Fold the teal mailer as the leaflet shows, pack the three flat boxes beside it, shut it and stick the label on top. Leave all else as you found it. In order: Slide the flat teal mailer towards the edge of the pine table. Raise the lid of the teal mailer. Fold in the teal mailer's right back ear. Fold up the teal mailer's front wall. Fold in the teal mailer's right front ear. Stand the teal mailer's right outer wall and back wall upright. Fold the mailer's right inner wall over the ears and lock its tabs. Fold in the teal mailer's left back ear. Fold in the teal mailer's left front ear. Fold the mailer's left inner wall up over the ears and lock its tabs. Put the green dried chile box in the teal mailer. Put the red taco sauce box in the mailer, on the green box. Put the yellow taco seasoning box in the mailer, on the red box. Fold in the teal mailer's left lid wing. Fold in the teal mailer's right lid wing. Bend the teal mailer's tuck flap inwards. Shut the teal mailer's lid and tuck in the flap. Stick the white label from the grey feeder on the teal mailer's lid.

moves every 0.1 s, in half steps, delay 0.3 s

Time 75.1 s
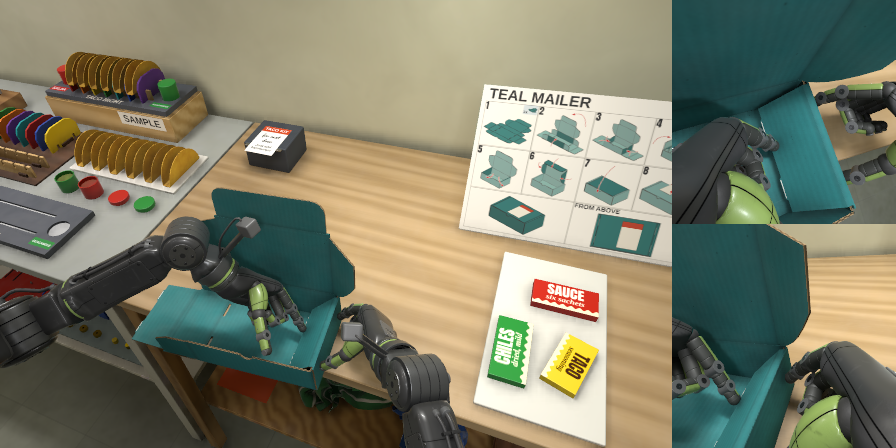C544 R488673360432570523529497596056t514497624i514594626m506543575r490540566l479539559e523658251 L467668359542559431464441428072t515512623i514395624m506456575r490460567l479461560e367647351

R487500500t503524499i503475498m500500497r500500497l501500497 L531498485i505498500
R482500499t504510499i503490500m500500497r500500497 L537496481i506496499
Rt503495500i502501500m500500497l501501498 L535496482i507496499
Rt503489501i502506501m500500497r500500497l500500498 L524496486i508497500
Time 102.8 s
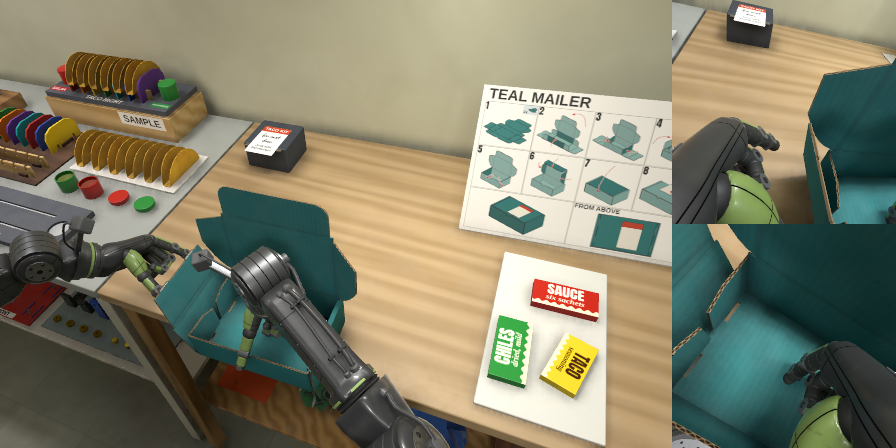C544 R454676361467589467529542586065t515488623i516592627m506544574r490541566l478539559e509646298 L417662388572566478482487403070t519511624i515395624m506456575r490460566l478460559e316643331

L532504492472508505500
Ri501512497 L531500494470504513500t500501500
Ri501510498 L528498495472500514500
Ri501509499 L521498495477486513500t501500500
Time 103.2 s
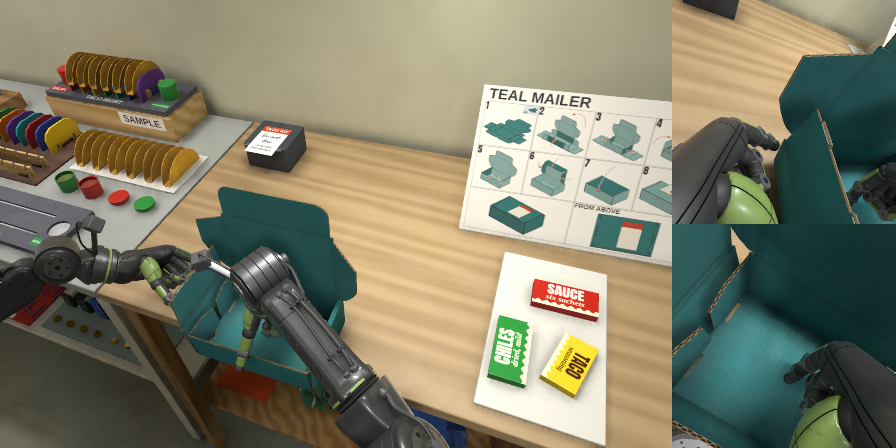C544 R454676361467589467529542586065t515488623i515593626m506544574r490541566l478539559e509646298 L425664384576552461470474408071t517512623i515395624m506456575r490460566l478461559e321647332

L519498494484474509500t500499500
Ri500510498 L517500493492466507500
Ri500511497 L518504492501464507500t501498501
Ri500512497 L520506493509466509500
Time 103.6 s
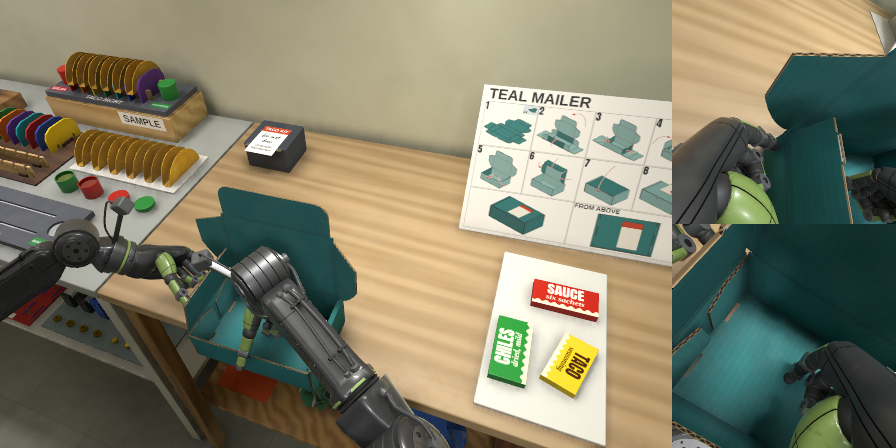C544 R454676361467589467528543586065t515488623i516592626m506544574r490541566l478539559e509646298 L430664383573551455478454414073t515514622i515395624m506456575r490460566l478460559e328647339

Ri501511498 L522508494513468509500t504497501
Ri501509499 L522512494519472510500
Ri501510498 L520516493526478514500t504496501
L514516494528488520500
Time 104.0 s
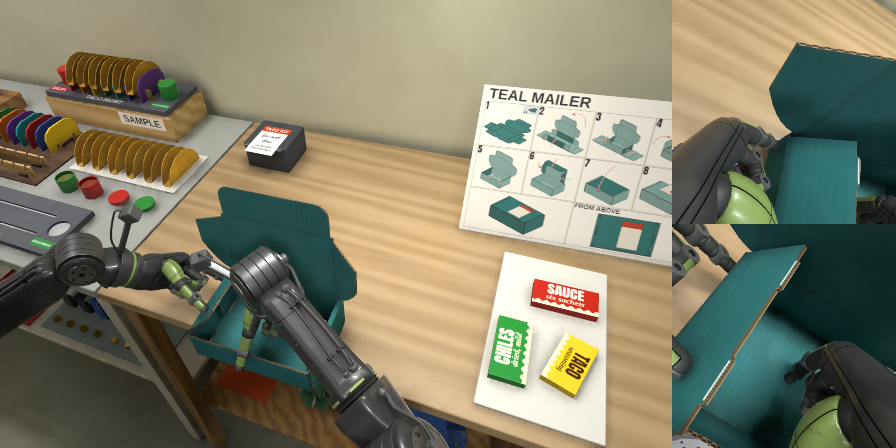C544 R454676361468589467529543586065t515488623i515593626m506544574r490541566l478539559e509646298 L433665382579555474502455411074t513514622i515395624m506456575r490460566l478460559e330649338

Ri501511497 L510518494529496522500
L507516495530502525500t500498500e518504505
Ri500510498 L505516496527506526500e514498508
Ri500509499 L504510497518504517500t500498500e509500505
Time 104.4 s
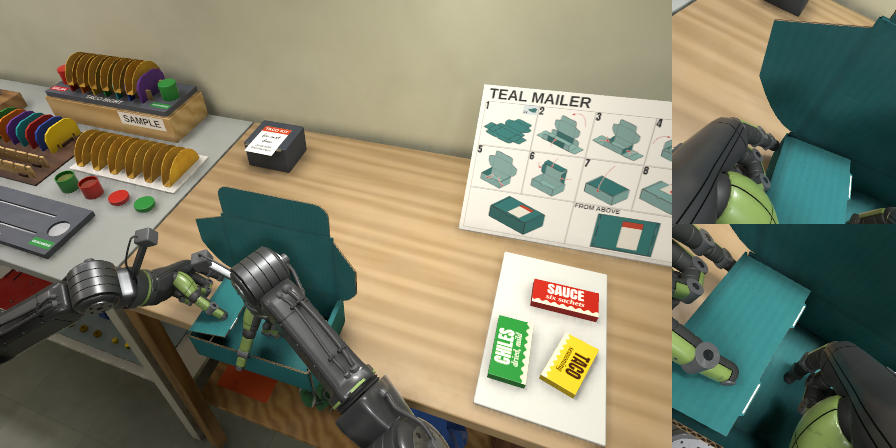C544 R454676361467589467528543586065t515488623i516593626m506544574r490541566l478539559e509646298 L436669382575566495518473405071t517512623i515395624m506456575r490460566l478460559e335654337

Ri500508499 Lt501498500m500501500
Ri501510498 Lt501498500m500501501
hold
Ri501511497 Lt498498500
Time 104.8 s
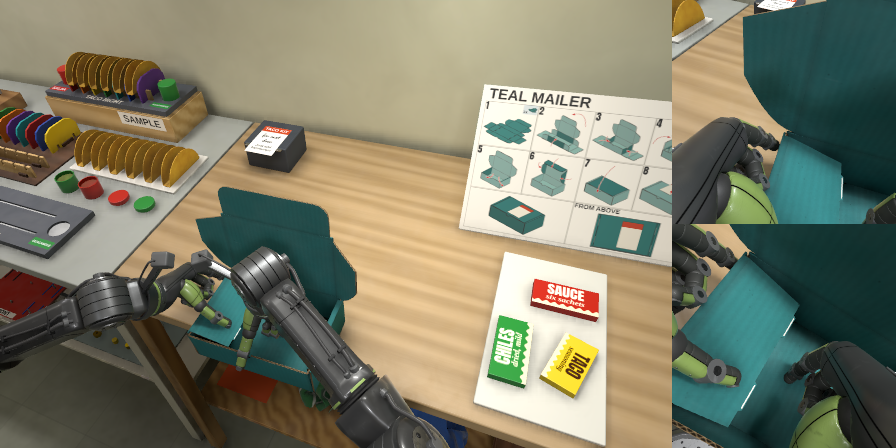C544 R454676361467589467528542586065t515488623i516593626m506544574r490541566l478539559e509645298 L436671382565576505518491402070t519510623i515395624m506456573r490460566l478460559e338654338

hold
Lt497498500
Lm499501502
R501512494 Lt496499500
R501498494i500510498
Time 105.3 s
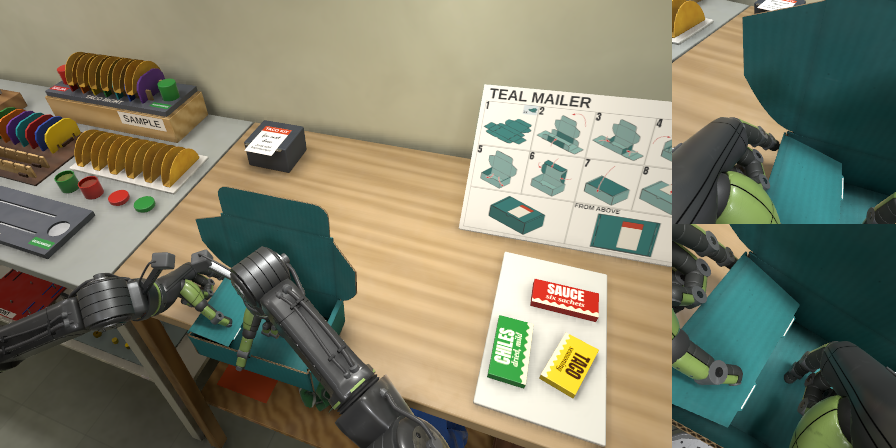C544 R454676361467589467528543586065t515488623i516593626m506544574r490541566l478539559e509646298 L436671382565576505518491402069t520510622i515395624m506456573r490460566l478460559e338654338

R500482496494500503500i500509499
R503466499497504510500i500506499e509486505 Lt495498500
R503458499498506520500i499502500 Lm501500503
R504460500501510528500i499503499
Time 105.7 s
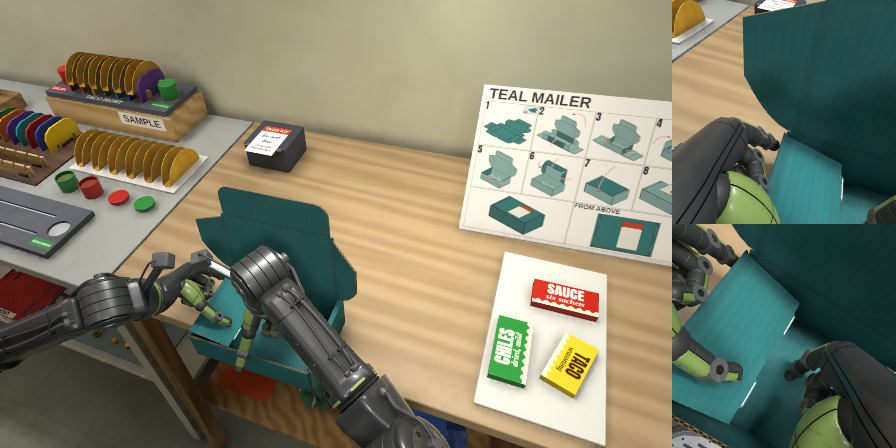C544 R454676360467588465528544585068t515488623i516599625m506544574r490541566l478539559e509645299 L436671382565576505518491402068t519509622i515395624m505457573r490460566l478461559e338654338

R502466501500512534500 Lt495498500
R495470504499512536500 Lm500499503
R488472509498510538500i500501500
R481478515497508535500 Lm500499503
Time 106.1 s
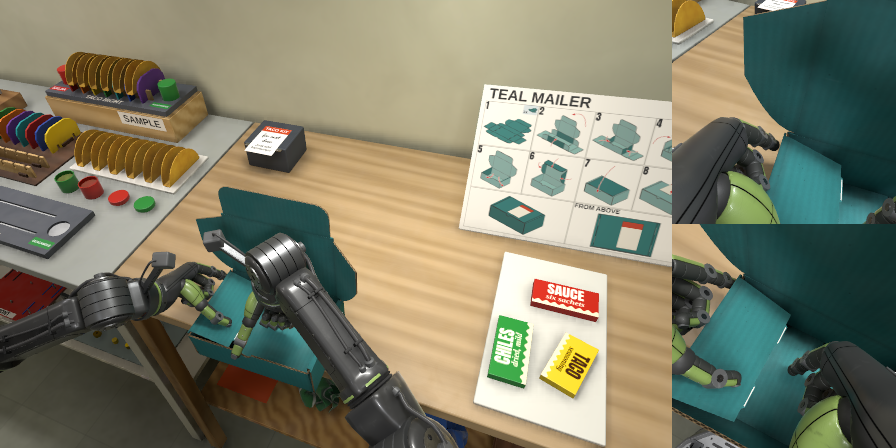C544 R453668361452582468526548584071t515488623i515604624m506544574r490541566l478539559e511644298 L436671382565576505518491402068t518509622i515395624m506457573r490460566l478461559e338654338

R475486516497506530500 Lt495499500
R473502513498504520500 L500506496499504502500
R476516507 L499504497496506500500m499500504
R486516504500500500500 L495500497484510496500
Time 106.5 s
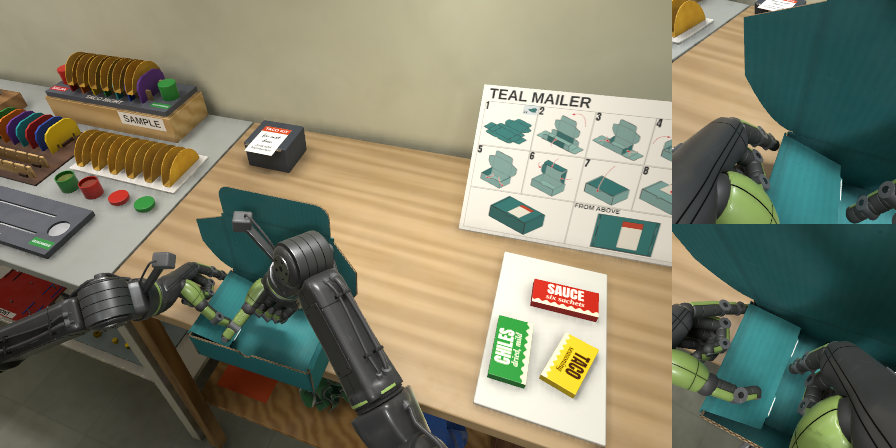C544 R449662364430565470518556581072t515488623i515606623m506544574r490541566l478539559e511648295 L437671382565576505518491402068t517508622i515395624m507457574r490460566l478460559e338654338

L490492497473514492500t500502501
L488488498471518491500t502504501
L485484499473522490500m500500498
Ri501501500 L483488502478528490500t502502500
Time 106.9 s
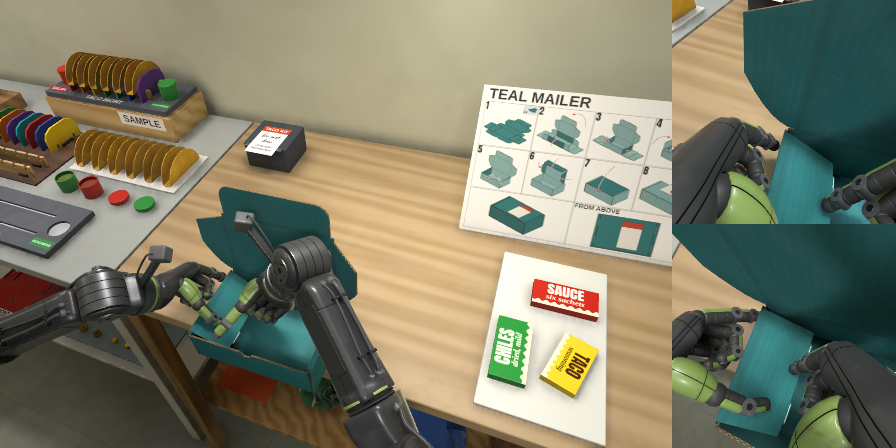C544 R445664366427561471515557581071t515488623i515605624m506544574r490541566l478539559e508650295 L436671381566575495513482402067t513508622i515395624m506457577r490460566l478461559e337653339

L483490507486534492500m500500497
L485494508492536493500
L486496506497536494500
L486500504506534494500
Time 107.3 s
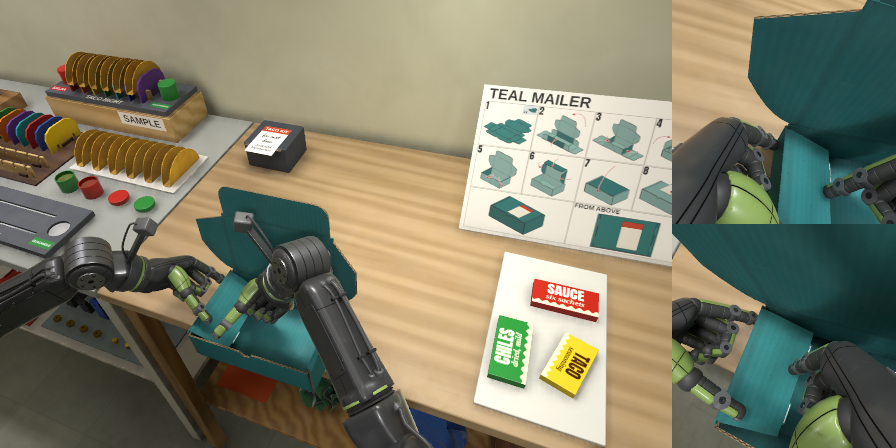C544 R445664366427561471516557581071t515488623i515605624m506544574r490541566l478539559e508650295 L433668381567567470494464407071t515512623i515394623m506457575r490460566l478460559e331647341

L486504501514532494500
R499500497 L490508497523524492500
R499502497 L492512493526514489500
R496502498499500502500i500502499 L496516491530504487500
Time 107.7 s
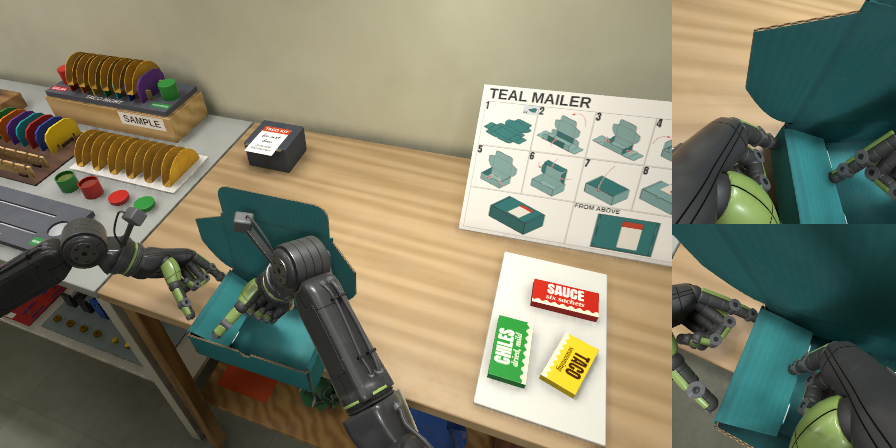C544 R445664366427561471516557581071t515488623i516605624m506544574r490541566l478539559e508650295 L429668382560565453468466412072t515512623i515394623m506457574r490460566l478460559e328643342

R496504498 L499516490533498486500
L500510491521498491500
hold
Ri499503499 L502498496501500498500
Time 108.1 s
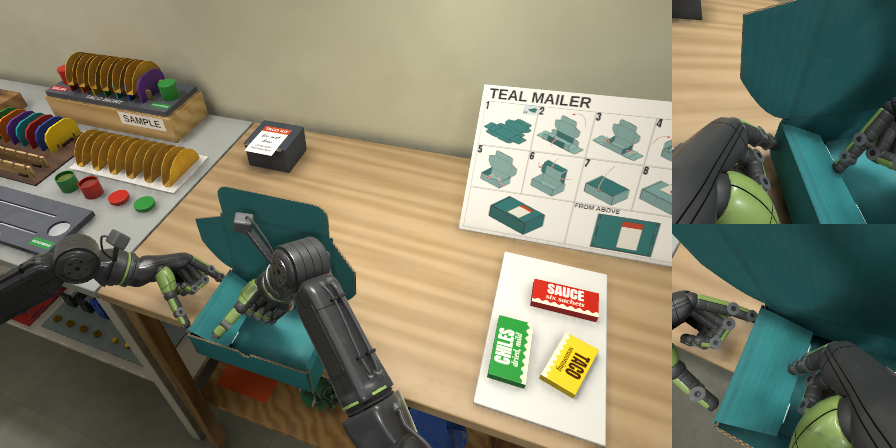C544 R445665366426561471515557580071t515488623i516605624m506544574r490541566l478539559e507651295 L427672382562569462459487410071t515512623i515394623m506457574r490460566l478460559e324644338

Li501500500
Ri499504498
hold
hold
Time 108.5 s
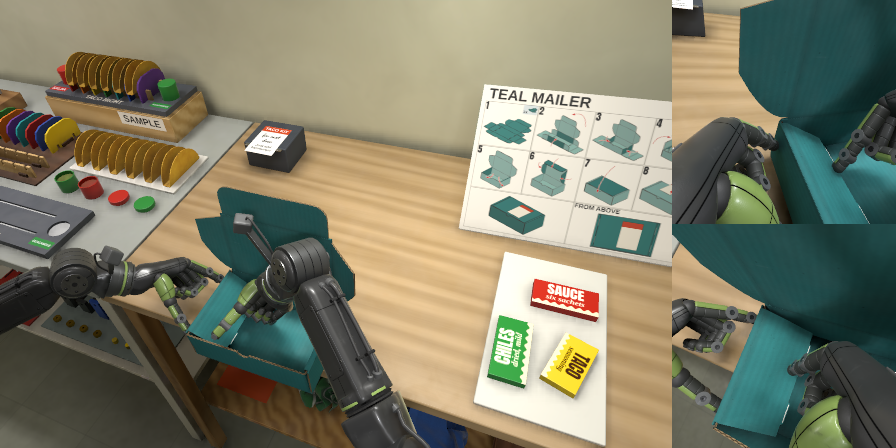C544 R445665366426561471515557581071t515488623i516604624m506544574r490541566l478539559e507651295 L427673381564569467459495409071t515512623i515394623m506457574r490460566l478460559e322646334

Li501501500
Ri499505498 L502496496
Li502502501
Li502504502
Li502506502
Li501507502
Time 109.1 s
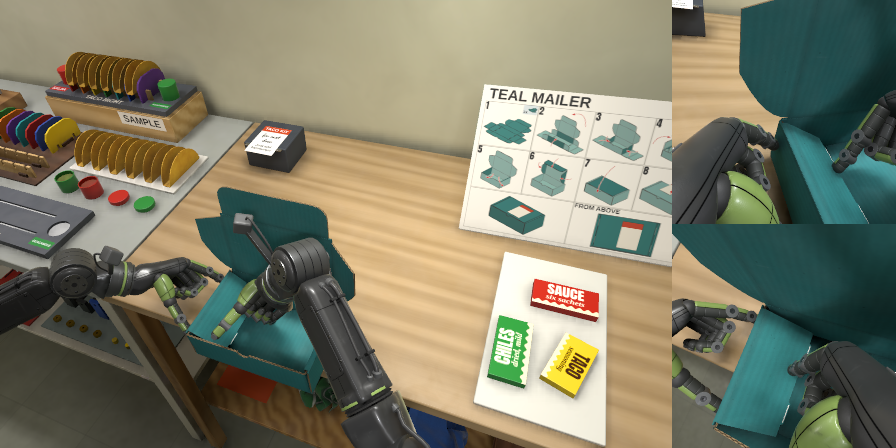C544 R445665366426561471515557581070t515488623i515604624m506544574r490541566l478539559e507651295 L427673381564569467459494409072t515512623i515394623m506457574r490460566l478460559e322646334

Ri500504498 Li501507502
Li501506502
Ri500505498 Li501506502
R498502499499502502500 L505502496503498499500t500490502i500510502
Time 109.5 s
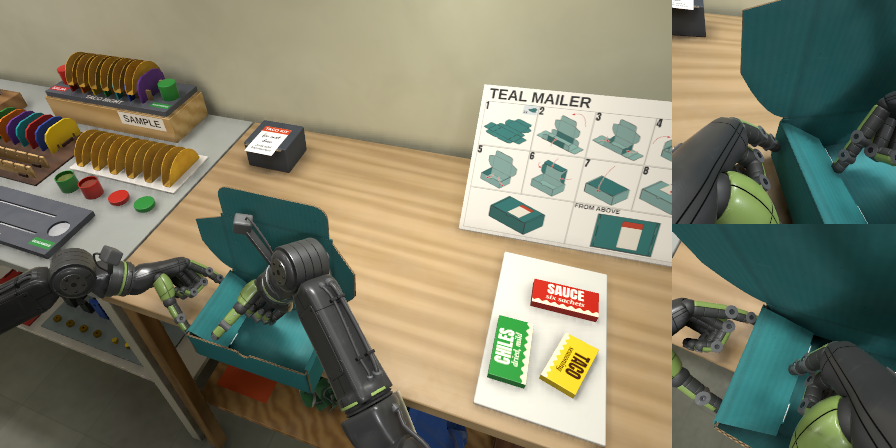C544 R445665366426561471515557580071t515488623i515605624m506544574r490541566l478539559e507651295 L427672381564569467459495409070t515512623i516398624m506457574r490460566l478461559e322646334

R493514501498504504500 L507506495511494497500i500506500
R485524503495506504500 L511508492514494496500
R477526506494504506500 L511506492t499495500i500502499
R472520510494504506500 L510502494
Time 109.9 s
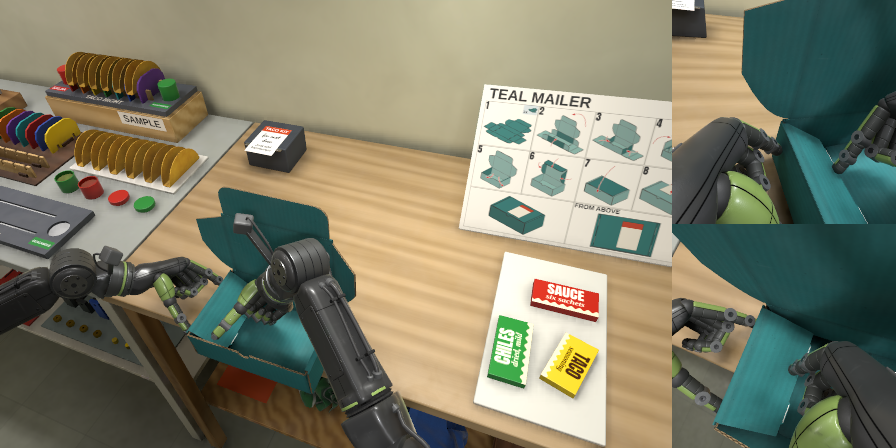C544 R444666366426560471516558580071t515488623i515605624m506544574r490541566l478539559e507651295 L427673382565569468460495408065t515510623i515403626m506457574r490460566l478460559e322646334

R468510512494504506500i501502499 L509500496500500500500t500498500i500504500
R468498512 L509498496t501485501i501517501m501500498r500500498l500500499
R463494510 L511500492t503476500i503525500m501500497r500500497l501500497
R467494507500496504500i506502500 L519500490t504481501i503518501m500500497r500500497
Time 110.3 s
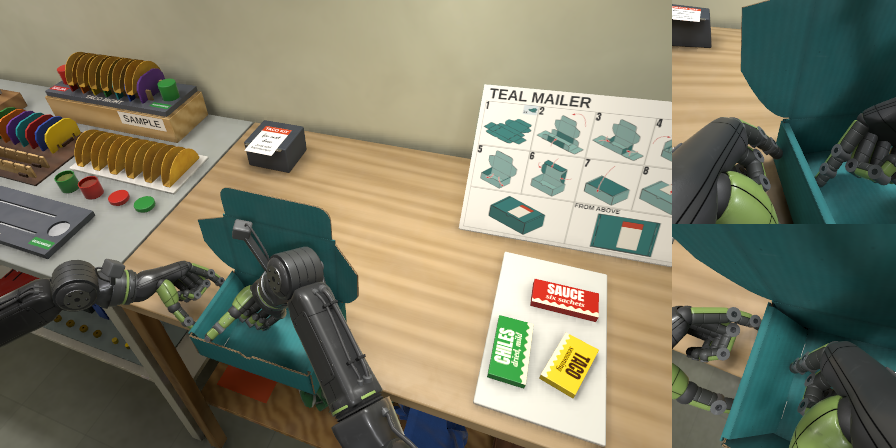C544 R440670368423557472516561577072t515488623i514608623m506544574r490541566l478539559e503653295 L429674381567570475463502407055t514501624i514406625m506457574r490460566l478460559e322649332

R484492509i507502500 L533500490t505493500i504509501m500500497r500500497l501499498
R510492510i508502500 L547500493t504504500i503501501m500500497r500500497l500500498
R531490510503496506500i509502500 L557500495t504507500i502496500m500500497r500500497l500500498
R541492508 L566500495t504509500i502494500m500500497r500500497l500500498
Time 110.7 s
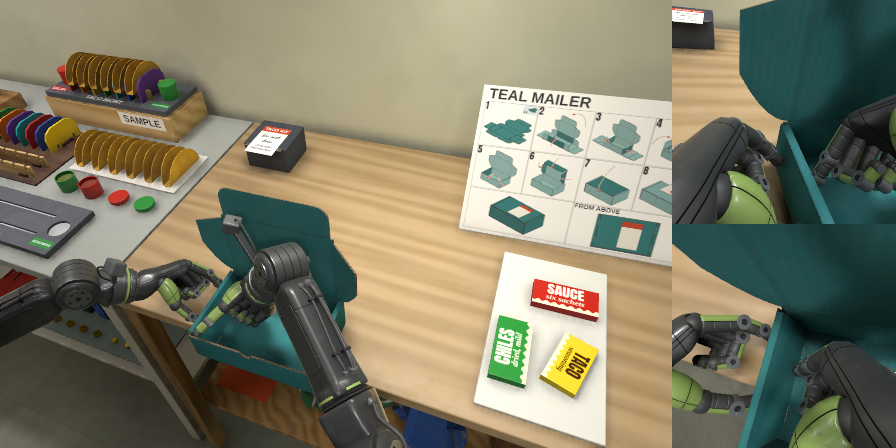C544 R435670371422556473519563575071t515488623i510606623m506544574r490541566l478539559e500653298 L429674382567570476464502407034t511486625i513416626m506457571r490460563l479460557e323649332

R543492509i510502500 L567500498t505510500i502494500m500499498r500499498
R543492509i511501500 L566500499499502497500i502494500m500499500r500498500
R540492510i512501500 L566500499t506508500m500500502r500499502l500500501
R540492510i513501500 L566498499i503495500m500500503r500500503l500500502
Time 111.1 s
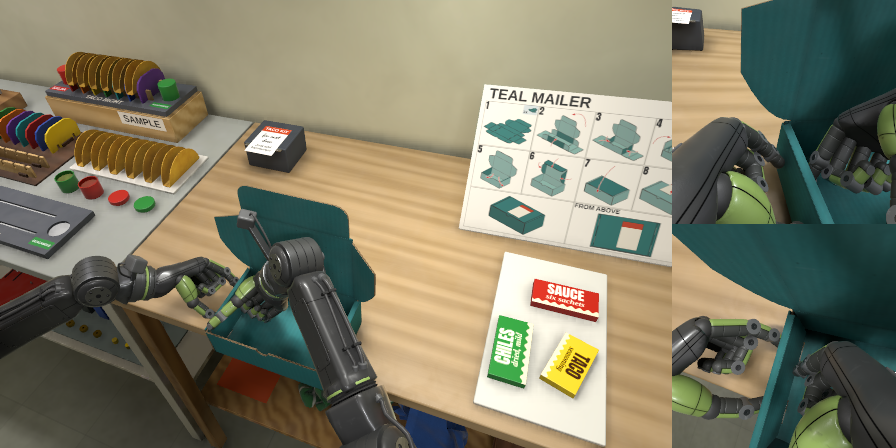C544 R442670373422556473519563575072t515488623i510606623m506544574r490541566l478539559e502651298 L438674383567571476464502407035t509487624i513416625m506457567r490460560l479460554e331653335

R541492508i514501500 L566498499i503495500m500500503l500500503
R541492508i514501500 L567500498t506505501m500500503r500500502
R540492510i514500500 L567500498r500500502l501501502
R530492507i513499501 L559498496
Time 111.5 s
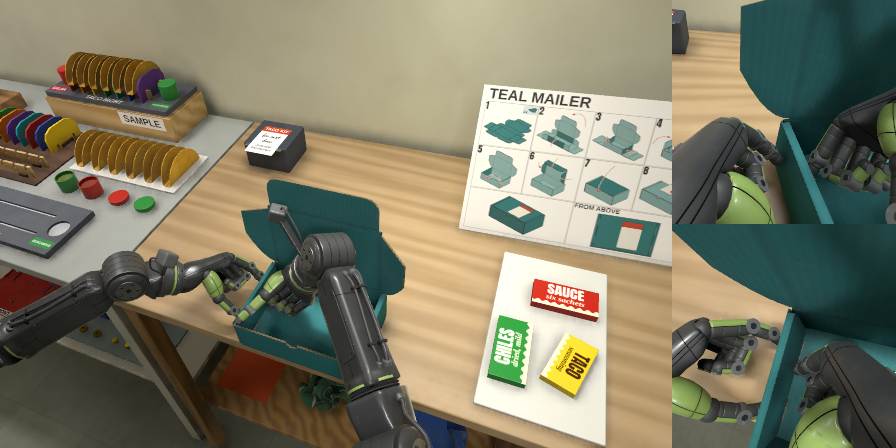C544 R454670375421556473519563575072t515488623i512607622m506544574r490541566l478539559e506649298 L449674386567570476464502407043t509493624i512413625m506456569r490459561l478460555e342656338

R510490503i513499501 L539500491m500500501
L522500489t506504500r500500501l500500501
Lm500500501
Ri512498501
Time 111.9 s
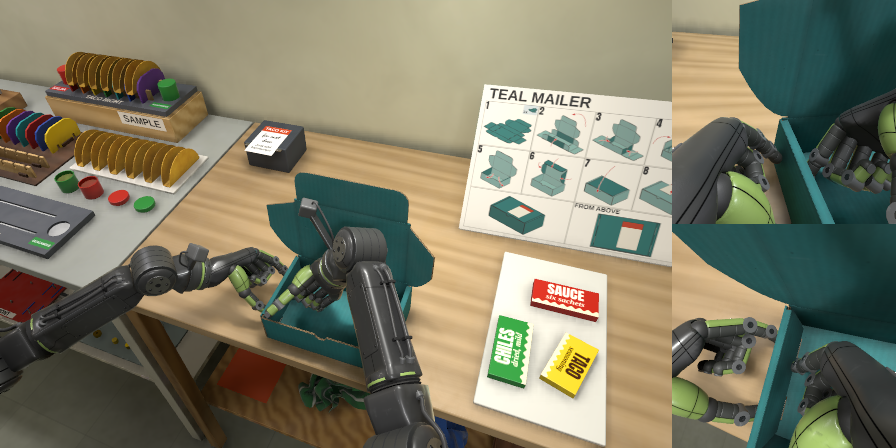C544 R465670377421556473520564575073t515488623i515609622m506544574r490541566l478539559e510646297 L460674388567570476464502407046t509495625i512411625m506456571r491459564l479461558e353657341

R482492499
hold
hold
R486504504i512497501 L516506491
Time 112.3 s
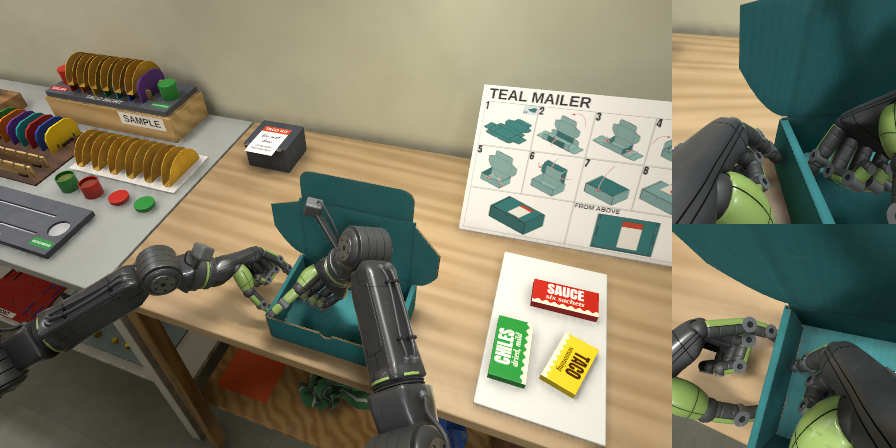C544 R466670377421556473520564575073t515488623i515609622m506544574r490541566l478539559e510646297 L461674388567570476464502407047t509495624i512411625m506456573r491459564l479461558e354657341

R490514506 L519510494
R495516502 L514508494m500500501
R498518495i511502499 L510508494e502496505
R498520495 L507506495
R496518495i506505497 L506506494
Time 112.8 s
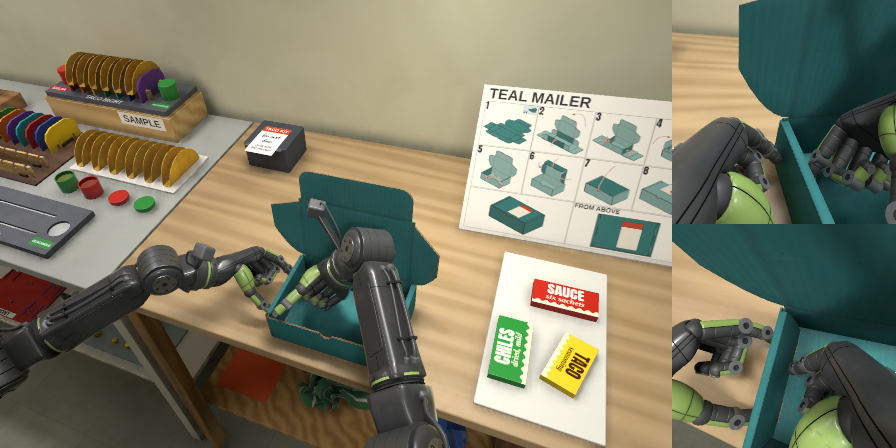C544 R467672378421556474520563575070t515488623i517604624m506544574r490541566l478539559e510646297 L461674389567570476464502407048t510497624i512411625m506456573r491459564l479461558e354657341

R492514493i504508496
R489512494i502511495
Ri500512495
Ri499514494
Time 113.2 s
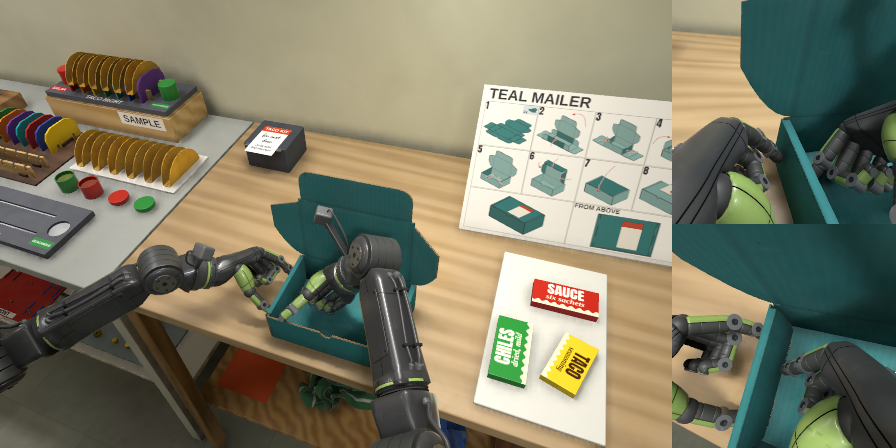C544 R469675378421556474518562577068t515488623i524600626m506544574r490541566l478539559e510647296 L461675389567570476464502407050t512498624i513410625m506456573r491459564l479461558e354657342

Ri498515493
Ri498516492 L508502493
Ri497517492
Ri497518491
Ri496517491
hold
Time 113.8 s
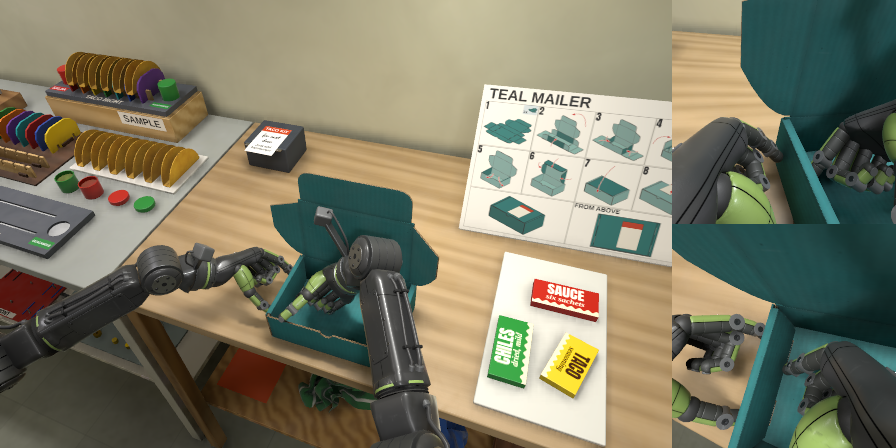C544 R469674378421556475517560578069t515488623i521602625m506544574r490541566l478539559e510647296 L461675389567570475464502407050t512498624i513409625m506456573r491459564l479461558e354657342

Ri496516492
Ri497516492
Ri497516492
Ri496516492
hold
Ri495516491
Ri494516491
hold
Ri493516491
R497518494491498500500i493515491
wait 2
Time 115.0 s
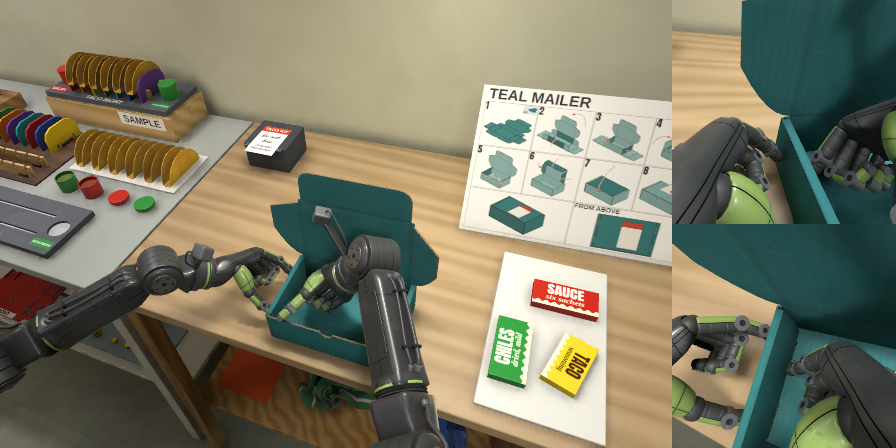C544 R468674378421555475517560579070t515488623i517603625m506544574r490541566l478539559e510648296 L461675389567570475464502407049t512497624i513409625m506456573r491459564l479461558e354657342

hold
hold
Ri493515491
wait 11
Ri494515492
hold
hold
hold
R502502492 L504496497t503501500
R506482489 L499488497500502500500t503502500i502498500r500501501
R515468490494500499500 L493476501501508503500t502504500i501496500l500500501
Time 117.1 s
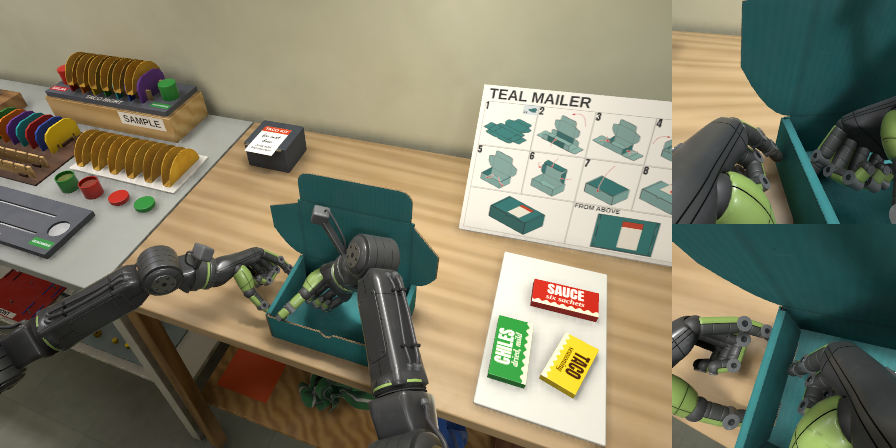C544 R468673378421556475517559579070t515488623i515603624m506544574r490541566l478539559e510647296 L461675389567570475464502407050t512497624i514409625m506456573r491459564l479461558e354657342

R521460486500500496500 L484468500500516504500t500505500i500495500m500500501
R525460479507498492500i504496502 L480458498500524509500t500504500r499500501
R531466476510498490500i505492504 L477452497501528512500
R534468475510498490500i504493503 L477450488503516515500
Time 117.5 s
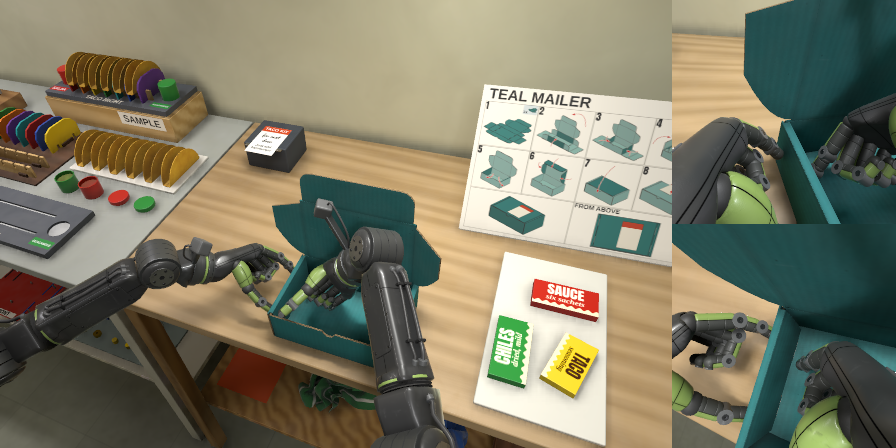C544 R470669377421556473517561577076t515488623i510614619m506544574r490541566l478539559e511646296 L460672389565571472460502409054t515501624i515406625m506456573r491460565l479461559e353655343

R534468475511498488500e534486475 L476452478505500521500
R535468473513500489500 L477452472508488523500
R538468471514500487500 L475454471511482522500
R555468461517500482500 L469466474511484517500
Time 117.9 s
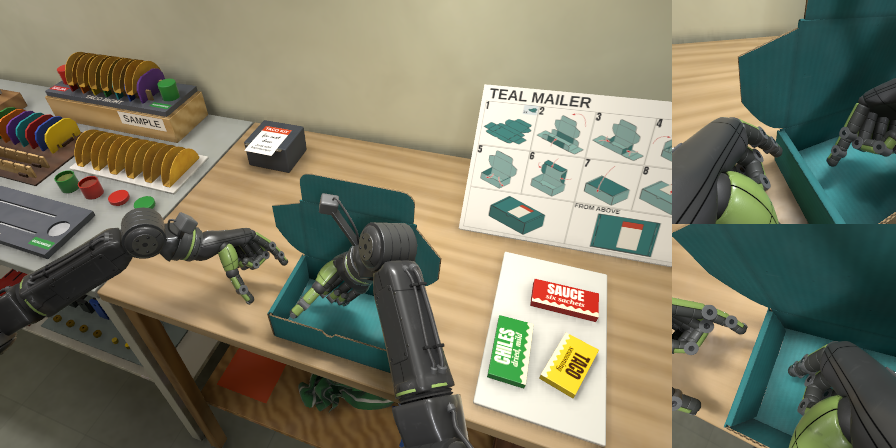C544 R477663373426564476521554581070t515488623i515603625m506544574r490541566l478539559e517645292 L455663387554577465448498415059t515504624i515403625m506456574r490460566l479461560e350647350

R573466453519502478500 L465474481508488511500
R583468452521502477500 L464480483507490508500
R582468453520498476500 L458480484511492506500
R570468463515488481500 L438486501520502504500
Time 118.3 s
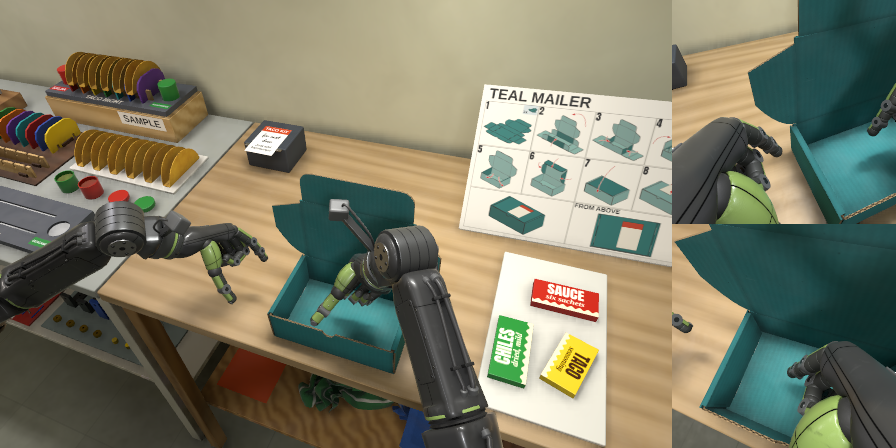C544 R488656366435575485527541587069t515488623i515602625m506544574r490541566l478539559e525642284 L448655382545586477458498409059t515504624i515403625m506456574r490460566l479461560e347642352

R558470472510476485500 L415492522529510504500
R553472478508470489500 L401498531534514505500e397466463
R552470480508468489500 L401498533535514503500e395458455
R551470477508468489500 L402496529535514503500
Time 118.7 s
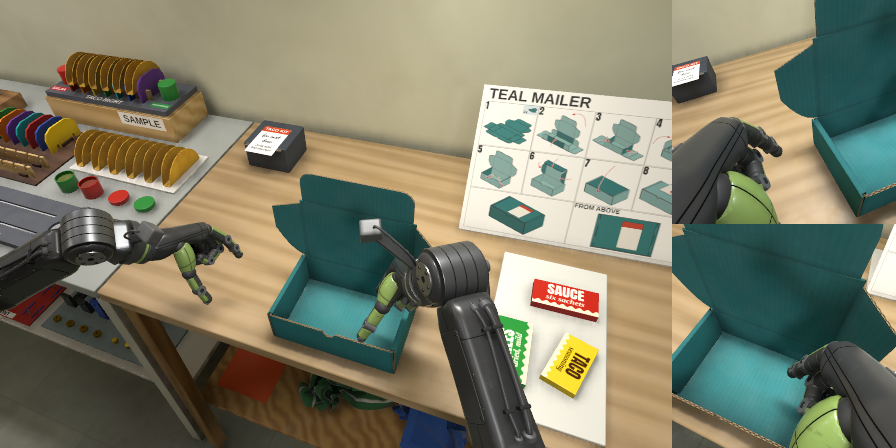C544 R505650357448585493528525593069t515488623i515602625m506544574r490541566l478539559e535638271 L437652382542590489460507408059t515504624i515403625m506456574r490460566l479461560e339639351

R554470477508468489500 L411496527532512504500
R554472475507468488500 L443498517521508502500
R554472477507470488500
R554472479508470489500
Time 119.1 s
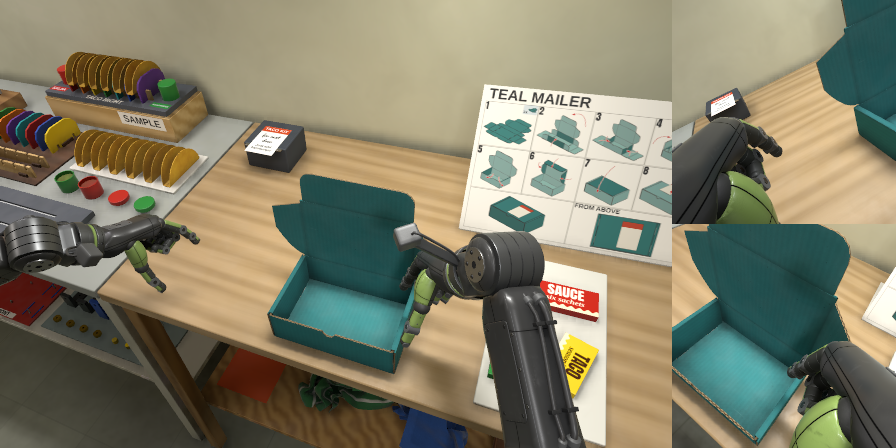C544 R517644353458590487506517598069t515488623i515602625m506544574r490541566l478539559e538633268 L416651390539592508451528418059t515504624i515403625m506456574r490460566l479461560e317631341

R555472478508468489500
R554470477508468489500
R549472476508472489500
R529482484505482491500
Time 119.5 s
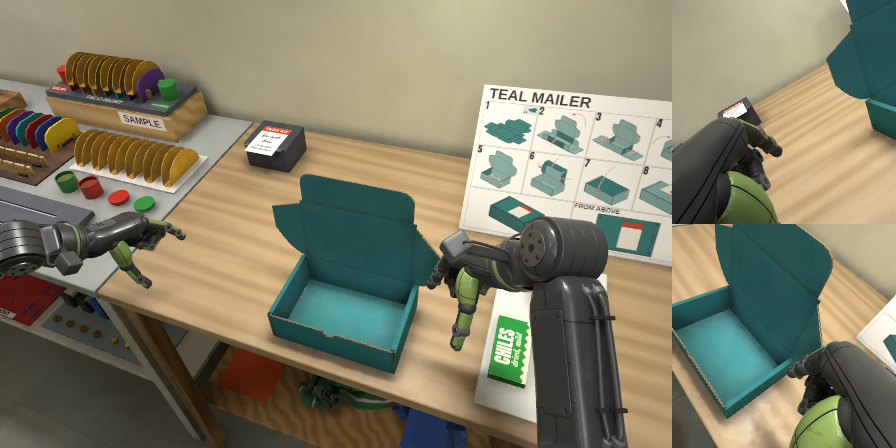C544 R529639348469594484485512598069t515488623i515602625m506544574r490541566l478539559e541628267 L411651392539591513449533421059t515504624i515403625m506456574r490460566l478461560e310627336

hold
L498498499
hold
hold
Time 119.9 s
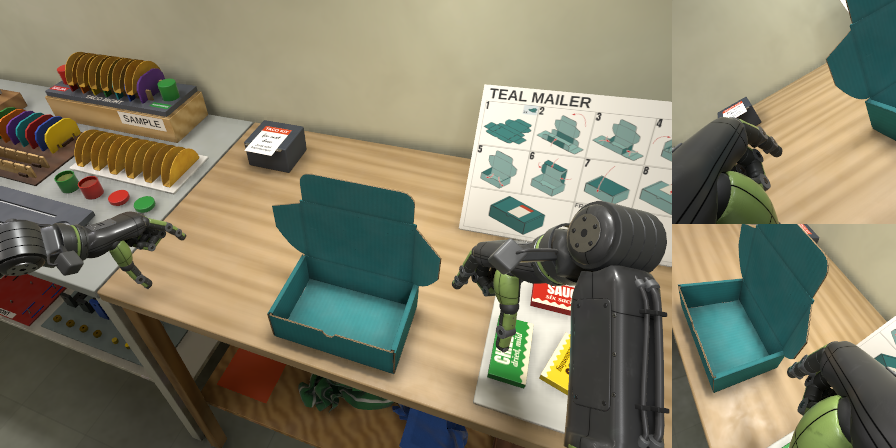C544 R538634344478596484469509595069t515488623i515602625m506544574r490541566l478539559e542623267 L411651391539591513449533421059t515504624i515403625m506456574r490460566l478461560e310627336

R499498497
L496498498
R501498498
L496498498
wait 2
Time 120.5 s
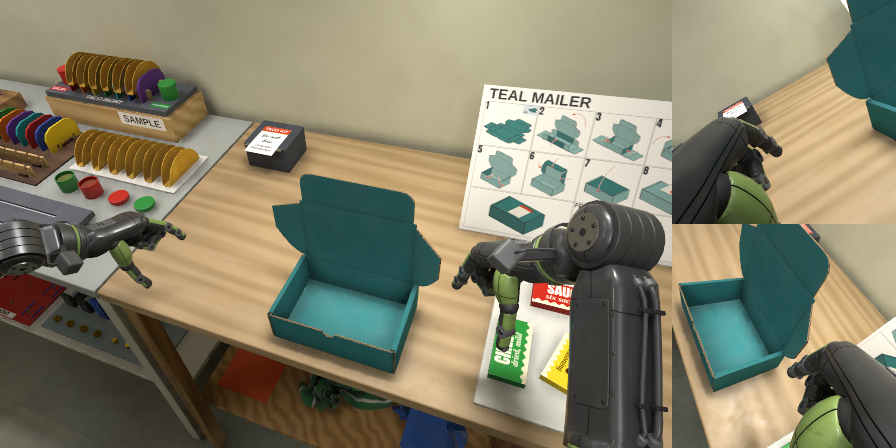C544 R538635344479596484469509595069t515488623i515602625m506544574r490541566l478539559e542623267 L411651392539591513449533421059t515504624i515403625m506456574r490460566l478461560e310627336

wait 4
B501496500
B502484500
B504469499
B506457499
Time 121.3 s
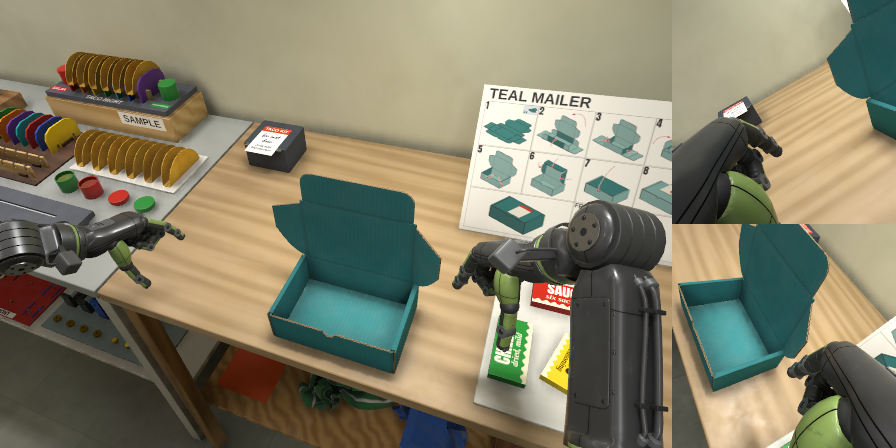C544 R538635344479596484469509595069t515488623i515602625m506544574r490541566l478539559e542623267 L411651392539591513449533421059t515504624i515403625m506456574r490460566l478461560e310626336

L514496494 B507451499
B507452499
B506459499
B504470499
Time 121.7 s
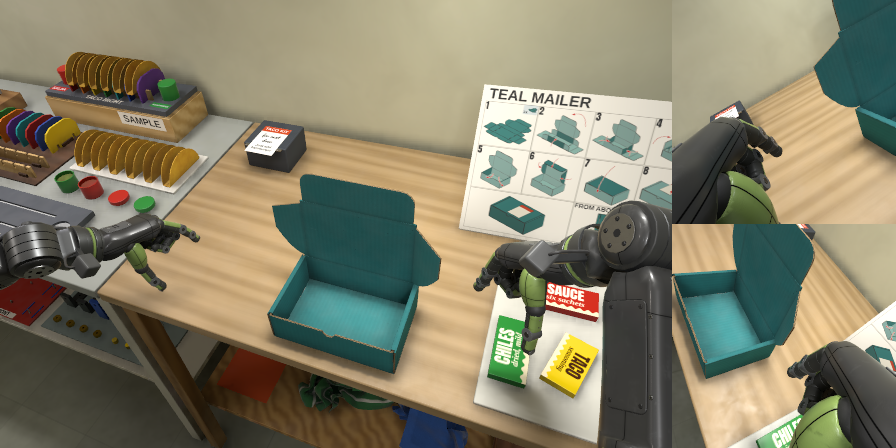C544 R549634342479596484469509595069t515488623i515602625m506544574r490541566l478539559e553623264 L421651389539591513449533421059t515504624i515403625m506456574r490460566l478461560e322627334

B502485499
hold
hold
hold
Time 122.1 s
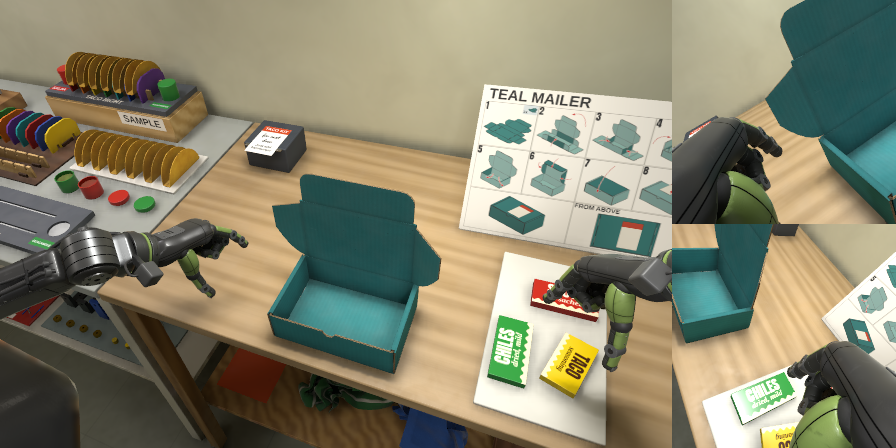C544 R569635336478596484469509595069t515488623i515602625m506544574r490541566l478539559e571623260 L442651384538592513448533421059t515504624i515403625m506456574r490460566l479461560e339626329

hold
hold
hold
hold
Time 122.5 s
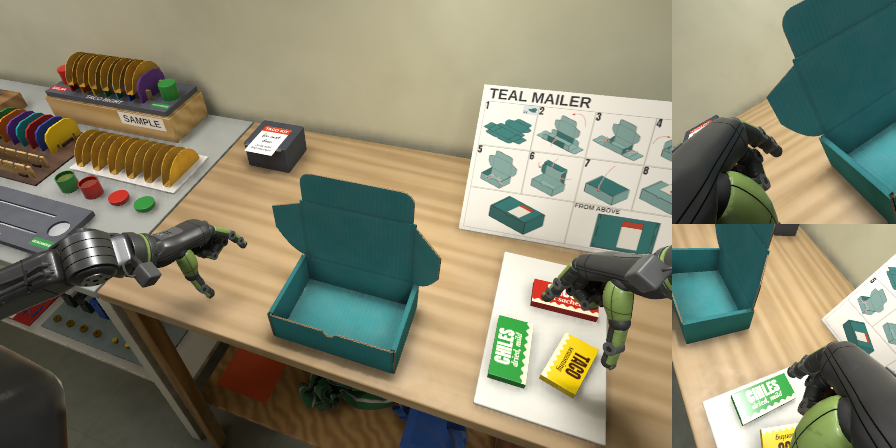C544 R567634337479596484469509595069t515488623i515602625m506544574r490541566l478539559e572623260 L440652385539591513449533421059t515504624i515403625m506456574r490460566l478461560e340626329

hold
hold
hold
hold
